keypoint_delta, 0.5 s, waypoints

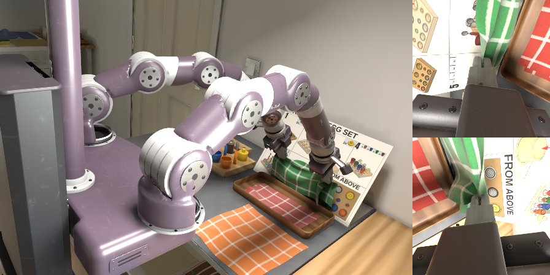R 462 534 948, 43 83 36, 63 -56 54, 2. L 341 533 1089, 43 83 36, -63 56 -54, 2. Base. Camera 1474, 5 42 91, 99 -11 0

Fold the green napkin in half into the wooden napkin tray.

R500501500497502498503497503 L500501501503497502497502497
